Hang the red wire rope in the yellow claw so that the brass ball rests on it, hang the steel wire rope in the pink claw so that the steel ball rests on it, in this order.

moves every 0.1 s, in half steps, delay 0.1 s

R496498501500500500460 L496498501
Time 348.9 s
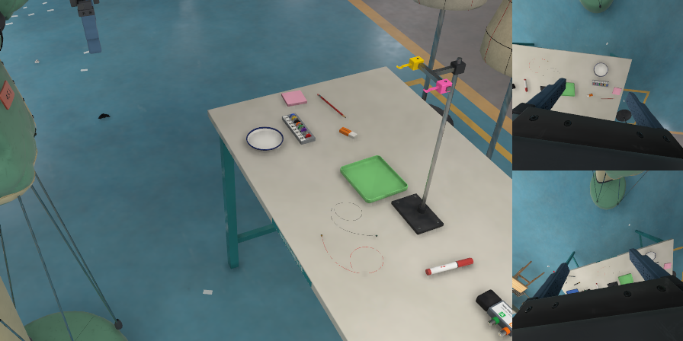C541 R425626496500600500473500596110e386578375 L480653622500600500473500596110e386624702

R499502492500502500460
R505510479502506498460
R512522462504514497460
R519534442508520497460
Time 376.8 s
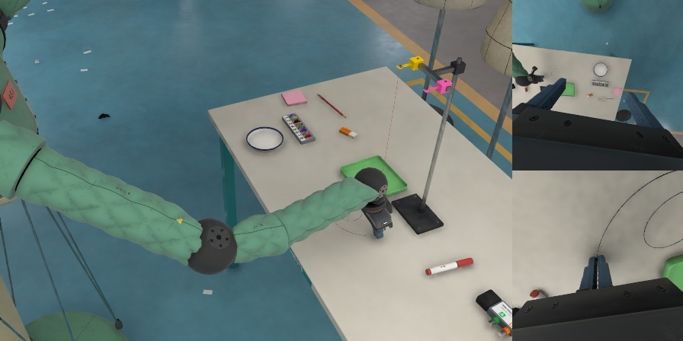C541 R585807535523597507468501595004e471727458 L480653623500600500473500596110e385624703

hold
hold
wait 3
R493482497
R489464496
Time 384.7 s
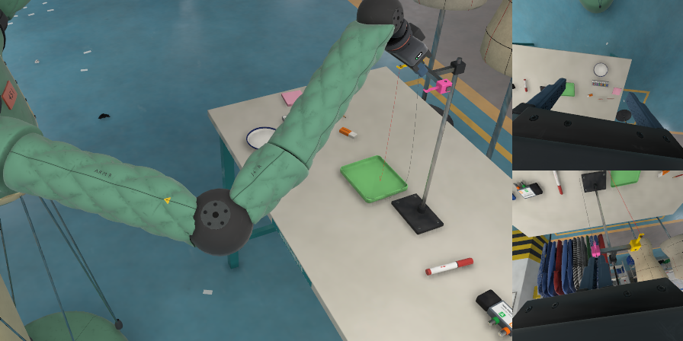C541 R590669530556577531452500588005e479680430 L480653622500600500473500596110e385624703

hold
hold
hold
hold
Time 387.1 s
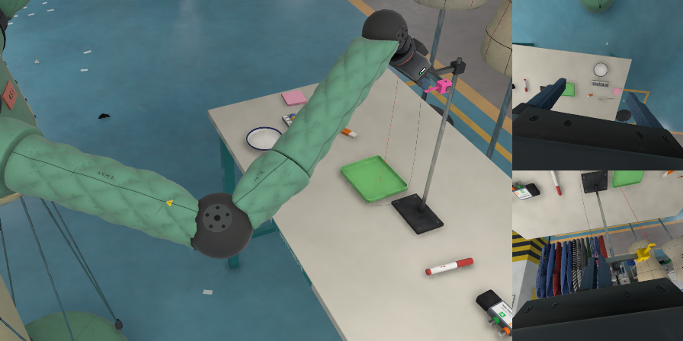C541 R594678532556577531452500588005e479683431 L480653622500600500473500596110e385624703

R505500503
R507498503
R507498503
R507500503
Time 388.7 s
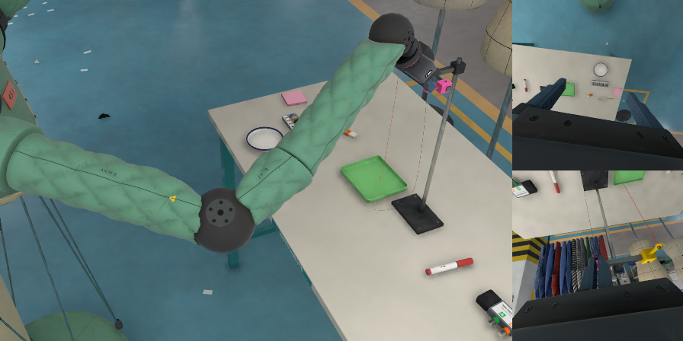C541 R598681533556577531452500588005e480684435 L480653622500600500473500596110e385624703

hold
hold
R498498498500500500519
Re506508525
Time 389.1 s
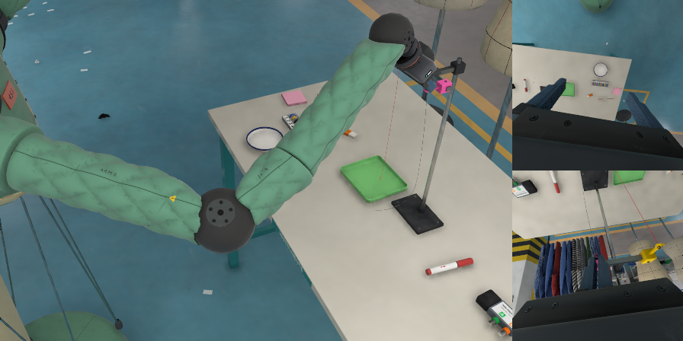C541 R598681533556577531452500588005e480684435 L480653622500600500473500596110e385624703

hold
R496496501
hold
hold
hold
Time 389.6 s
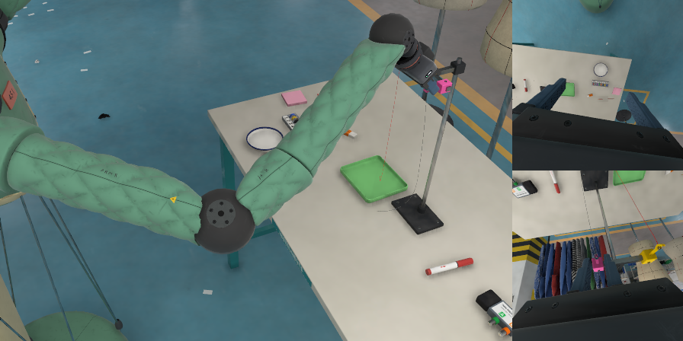C541 R598681533556577531452500588024e480684435 L480653622500600500473500596110e385624703

hold
R487490496
R472486490
R456478481
R443472475
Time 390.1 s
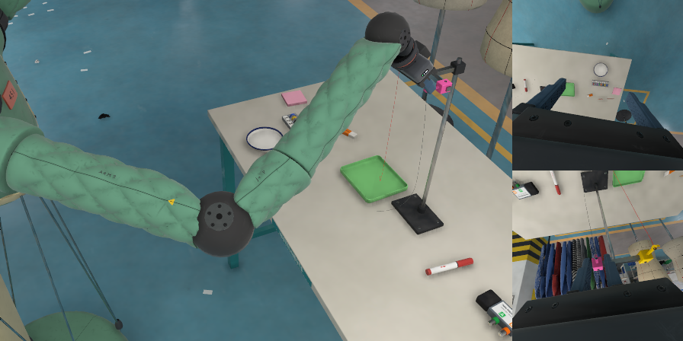C541 R595680532556577531452500588024e480684433 L480653623500600500473500596110e385624703

R431464470
R422464470
R427466471e487506470
R437472475
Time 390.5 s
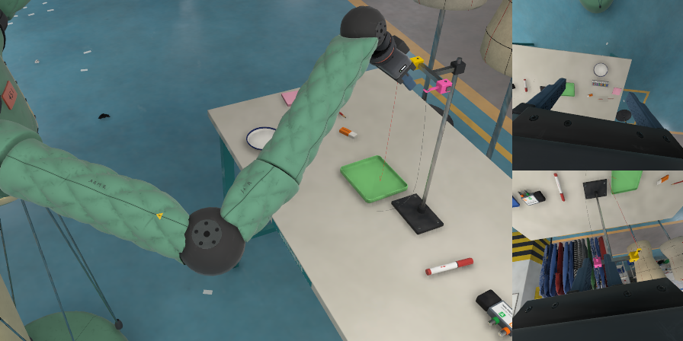C541 R583674527557576531452500588024e476684422 L480653622500600500473500596110e385624703

R451478482
R461480486
R472486490
R483492495
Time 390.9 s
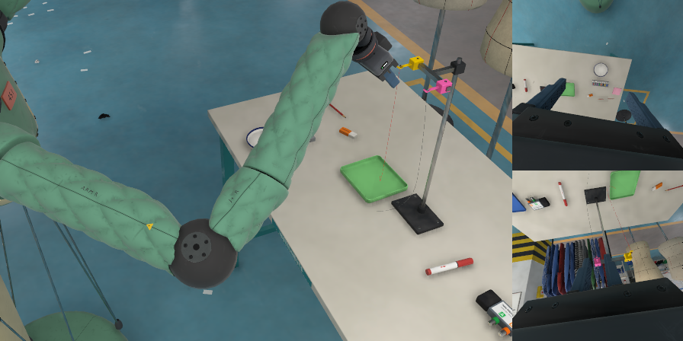C541 R572669523557576531452500588024e473684416 L480653622500600500473500596110e385624703

R490494500
hold
R496496501
hold
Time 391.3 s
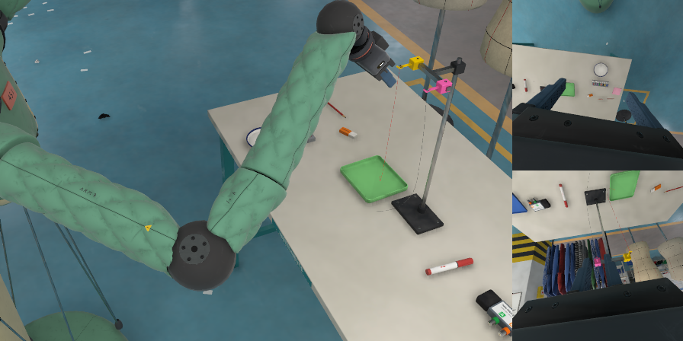C541 R570669522556577531452500588024e472683414 L480653622500600500473500596110e385624703

hold
hold
hold
hold
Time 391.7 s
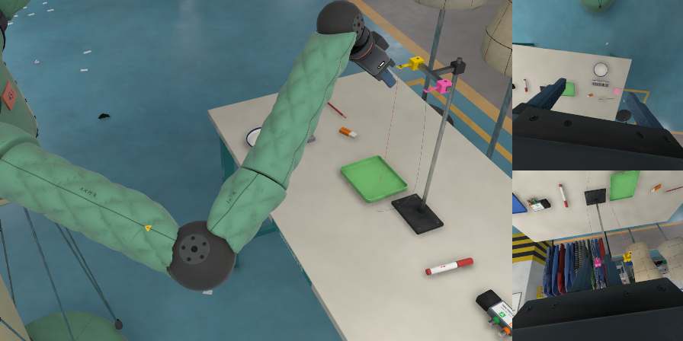C541 R570669522556577531452500588024e472683414 L480653622500600500473500596110e385624703

hold
hold
hold
hold
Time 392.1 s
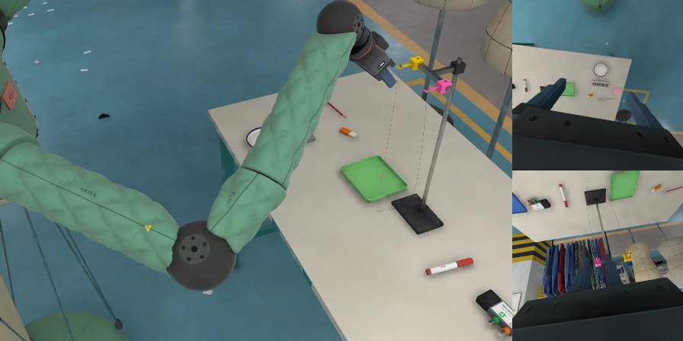C541 R570669522556577531452500588024e472683414 L480653622500600500473500596110e385624703

done
